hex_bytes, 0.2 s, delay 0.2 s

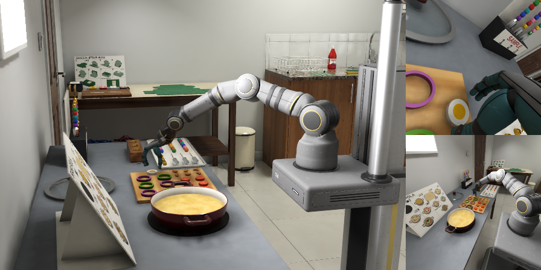R -193 572 1812, 0 100 0, -84 0 54, 55, tips 13 6 105, 18 73 105, 4 73 105. Base. Camera 1424, 0 24 97, 100 0 0

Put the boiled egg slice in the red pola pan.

80C802830800800800528800800800800800800800800800800800800
